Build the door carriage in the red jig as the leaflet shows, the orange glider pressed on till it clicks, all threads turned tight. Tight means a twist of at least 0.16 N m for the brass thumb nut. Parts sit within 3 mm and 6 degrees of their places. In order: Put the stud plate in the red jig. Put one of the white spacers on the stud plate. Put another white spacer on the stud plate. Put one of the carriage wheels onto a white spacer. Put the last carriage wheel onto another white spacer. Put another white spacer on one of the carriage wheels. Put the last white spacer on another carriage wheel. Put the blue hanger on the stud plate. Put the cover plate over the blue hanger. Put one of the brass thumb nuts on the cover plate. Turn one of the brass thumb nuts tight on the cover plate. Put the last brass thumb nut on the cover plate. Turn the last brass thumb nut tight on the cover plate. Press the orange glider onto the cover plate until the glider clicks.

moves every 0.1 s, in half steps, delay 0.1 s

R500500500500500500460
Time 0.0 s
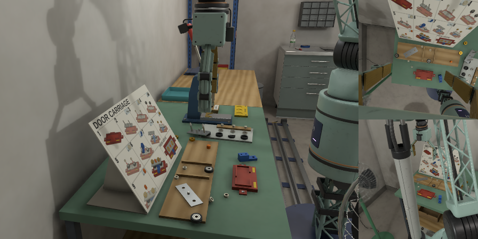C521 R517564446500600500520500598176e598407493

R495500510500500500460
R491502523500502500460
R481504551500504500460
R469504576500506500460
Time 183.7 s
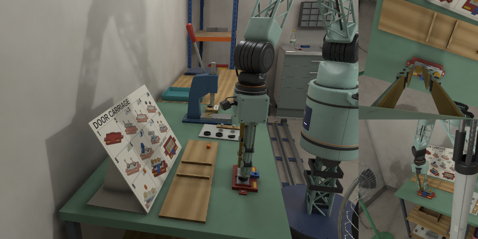C521 R548617448500600500496500600034e598438498

R500500500502418500500
R500500500502418500500
R500500500500418500500
R500498500500418500500
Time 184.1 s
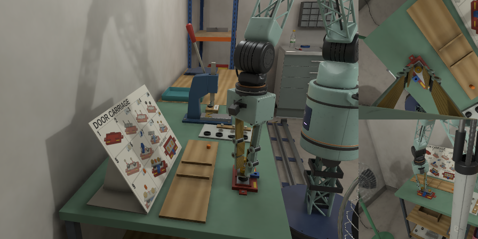C521 R548617448500600500439500579034e598438498

R500498500500418500500
R500500500500418500500
R500500500500420500500
R500500500500420500500
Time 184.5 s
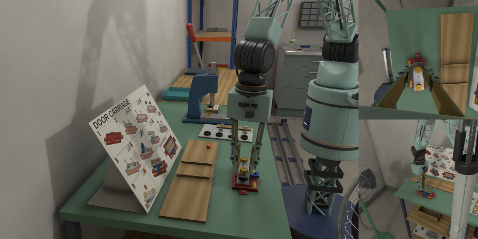C521 R548617448500600500405500530034e598438498

R500500500500418500500
R500500500500418500500
R500500500500418500500
R500500500500418500500
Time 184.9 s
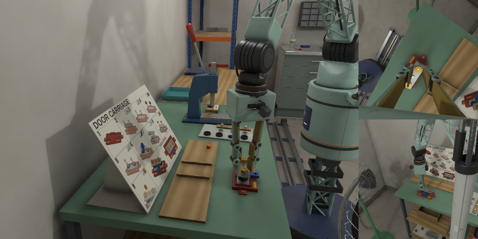C521 R548617448500600500404500471034e598438498

R500500500500418500500
R500500500500418500500
R500500500500438500482
R500500500500500500500
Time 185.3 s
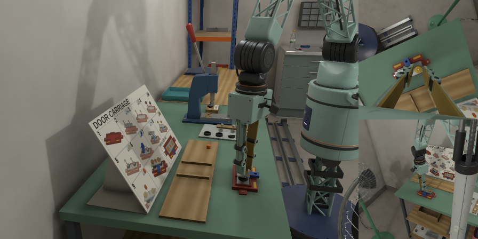C521 R548617448500600500437500422034e598438498

R500500500500556500500
R500500500500580500500
R500500500500584500500
R500500500500584500500
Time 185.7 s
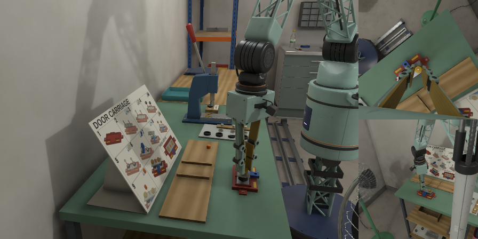C521 R548617448500600500413500451024e598438498

R500500500500582500500
R500500500500582500500
R500500500500582500500
R500500500500582500500
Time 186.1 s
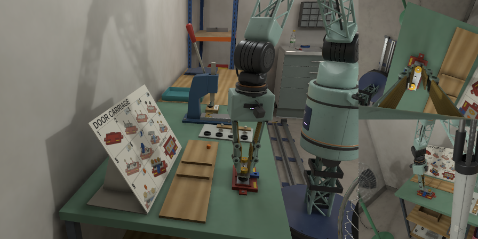C521 R548617448500600500400500510024e598438498

R500500500500582500500
R500500500500582500500
R500500500500582500500
R500500500500582500500
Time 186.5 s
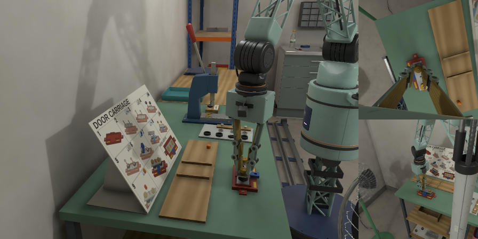C521 R548617448500600500424500565024e598438498

R498500500500582500500
R498500500500582500500
R500500500500582502500
R500500500500580502500
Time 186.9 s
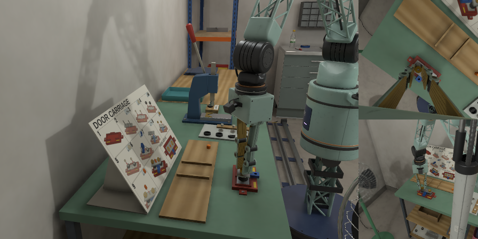C521 R548617448500600500474500597024e598438498

R500500500500582500500
R498500500500582500500
R498500500500582500500
R500500500500582500500
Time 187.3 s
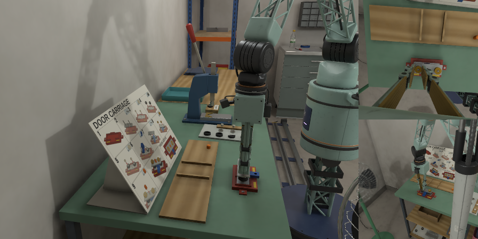C521 R548617448500600500534500594024e598438498

R500500500500582500500
R500500500500582500500
R500500500500582502500
R500500500500582500500
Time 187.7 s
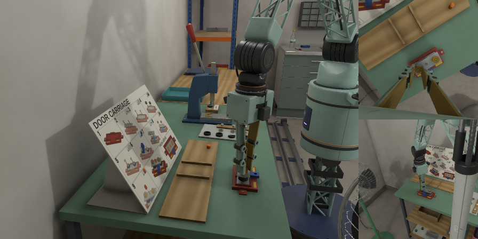C521 R548617448500600500582500558024e598438498

R500500500500582500500
R498500502498580500500
R500500502500582502500
R500500500500582500500
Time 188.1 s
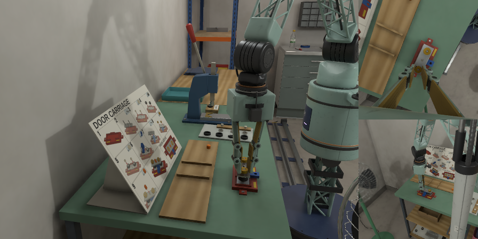C521 R548617448500600500600500501024e598438498

R500500500500582500500
R498500500500566500500
R500500500500534500500
R500500500500510500500
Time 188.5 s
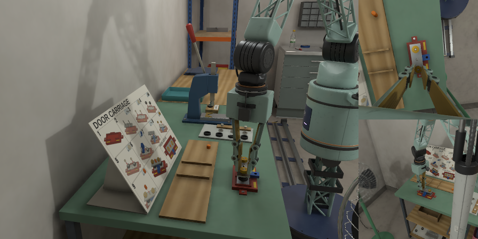C521 R548617448500600500587500451024e598438498

hold
hold
R500500500500466500510
R500500500500432500509
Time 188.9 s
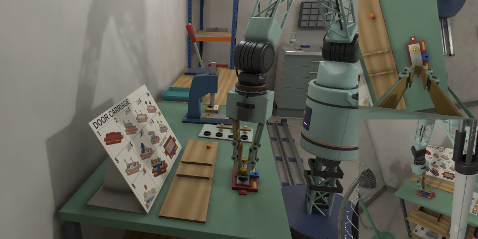C521 R548617448500600500588500452024e598438498

R500500500500418500500
R500500500500418500500
R500500500500418500500
R500500500500418500500
